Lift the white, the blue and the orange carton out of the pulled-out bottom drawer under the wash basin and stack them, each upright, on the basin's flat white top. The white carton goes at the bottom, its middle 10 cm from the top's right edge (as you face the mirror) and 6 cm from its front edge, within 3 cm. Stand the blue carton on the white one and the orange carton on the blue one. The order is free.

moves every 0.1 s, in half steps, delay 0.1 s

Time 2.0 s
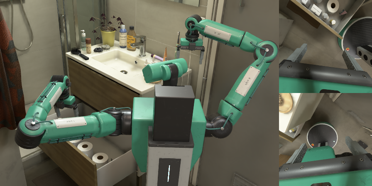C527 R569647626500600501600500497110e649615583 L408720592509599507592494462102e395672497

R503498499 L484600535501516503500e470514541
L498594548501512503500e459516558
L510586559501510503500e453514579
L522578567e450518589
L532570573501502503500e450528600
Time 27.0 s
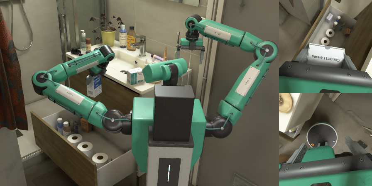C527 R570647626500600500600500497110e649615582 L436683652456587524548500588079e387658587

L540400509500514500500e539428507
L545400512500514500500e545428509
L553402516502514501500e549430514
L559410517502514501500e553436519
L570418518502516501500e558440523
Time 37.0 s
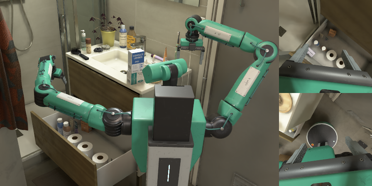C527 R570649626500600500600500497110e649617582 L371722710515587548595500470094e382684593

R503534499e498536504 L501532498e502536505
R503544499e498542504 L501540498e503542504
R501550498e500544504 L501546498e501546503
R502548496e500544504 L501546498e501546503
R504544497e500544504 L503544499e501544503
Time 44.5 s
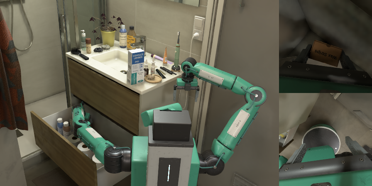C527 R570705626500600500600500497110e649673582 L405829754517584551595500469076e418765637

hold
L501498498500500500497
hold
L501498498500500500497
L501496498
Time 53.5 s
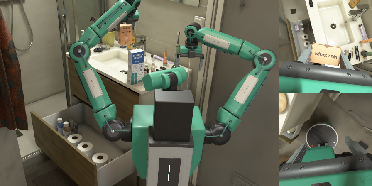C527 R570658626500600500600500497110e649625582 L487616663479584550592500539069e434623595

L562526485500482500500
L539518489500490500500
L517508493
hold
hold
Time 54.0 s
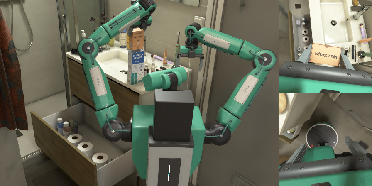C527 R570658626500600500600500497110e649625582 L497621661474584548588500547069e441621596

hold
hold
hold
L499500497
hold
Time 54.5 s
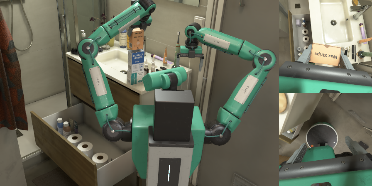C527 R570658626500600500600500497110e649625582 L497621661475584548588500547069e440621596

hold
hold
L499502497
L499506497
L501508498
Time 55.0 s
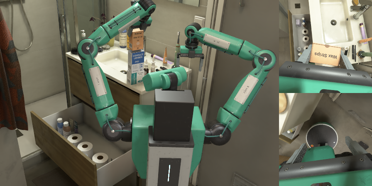C527 R570658626500600500600500497110e649625582 L497622661475584548588500547069e440622596

L501508498
L499506497
L500504496
L502504496
L501504498
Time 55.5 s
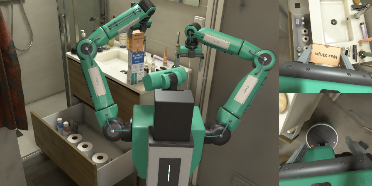C527 R570658626500600500600500497110e649625582 L497624661475584548588500547069e439622597

L499504497
L499504497
L499498497
L500496500
hold
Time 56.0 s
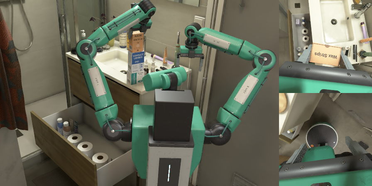C527 R570658626500600500600500497110e649625582 L497625661475584548588500547069e439622597

hold
hold
hold
L499498497500500500524
hold
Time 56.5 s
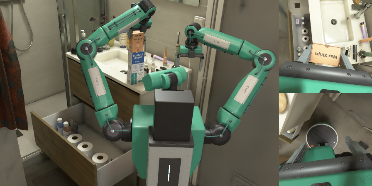C527 R570658626500600500600500497110e649625582 L497624661475584548588500547079e439622597

hold
hold
hold
hold
L500496496
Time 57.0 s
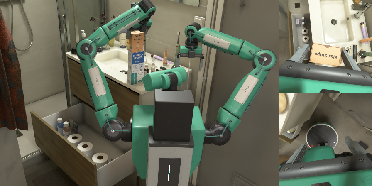C527 R570658626500600500600500497110e649625582 L497624661475584548588500547093e439622597

L500488496
L501476494
L505462491
L505446489502500501500e531482487
L506432485e544472471
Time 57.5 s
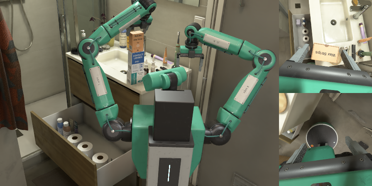C527 R570658626500600500600500497110e649625582 L498616660475584548588500547093e443620595

L510432476502504501517e544470462
L522446462500516500500e527478469
L534470448500526500500e505490478
L541494438500530500500e487496482
L539504437500526500500e481500484
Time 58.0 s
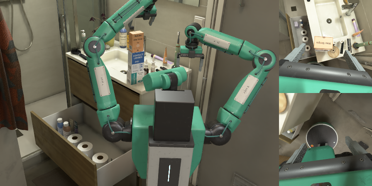C527 R570658626500600500600500497110e649625582 L505606649483584552595500531110e448615587

L525502452500518500500e489498487
L513496471500510500500
L505496487
hold
hold
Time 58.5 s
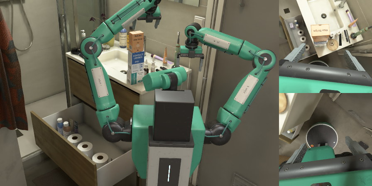C527 R570658626500600500600500497110e649625582 L509606642487584553597500523110e446614585

L499498497
hold
hold
hold
hold
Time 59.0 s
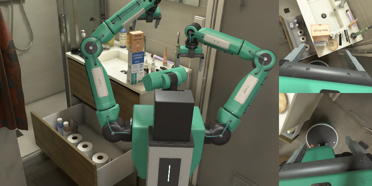C527 R570658626500600500600500497110e649625582 L509606642487584553597500523110e446614585

hold
hold
hold
hold
hold
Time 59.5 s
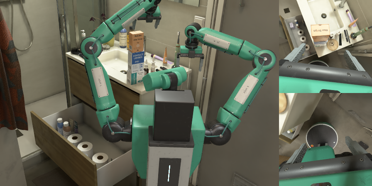C527 R570658626500600500600500497110e649625582 L509606642487584553597500523110e446614585

hold
hold
hold
hold
hold
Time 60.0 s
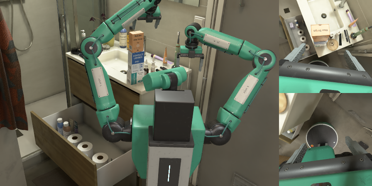C527 R570658626500600500600500497110e649625582 L509606642487584553597500523110e446614585

done
